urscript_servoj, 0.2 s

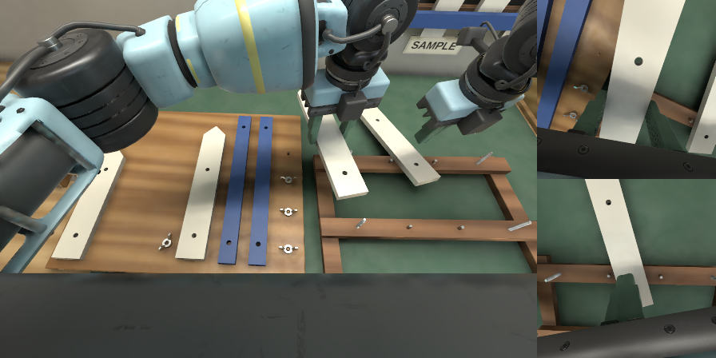R joints 103 60 -65 119 -100 96 43, 482 -283 908, 17 3 -99, 22 -98 1, 0. L joints 116 -7 -80 73 -97 99 90, 487 -109 908, -1 1 -100, 20 -98 -1, 49. Torso joints 361. Base. Head 0 60. Camera 196 0 1245, 50 0 -87, 0 -100 0
servoj([1.8001, 1.0399, -1.1414, 2.0734, -1.7456, 1.6721, 0.7517]) # right
rq_move(255) # right
servoj([2.0246, -0.1219, -1.3950, 1.2662, -1.6950, 1.7322, 1.5763]) # left
rq_move(141) # left
set_torso([0.361])
set_base([0.000, 0.000, 0.0000])
set_head([0.0007, 1.0488])

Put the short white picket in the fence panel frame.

servoj([1.8025, 0.9788, -1.1414, 1.9739, -1.7779, 1.6439, 0.6822]) # right
rq_move(162) # right
servoj([2.0247, -0.1221, -1.3948, 1.2648, -1.6948, 1.7323, 1.5750]) # left
rq_move(164) # left
set_base([0.000, 0.000, -0.0001])
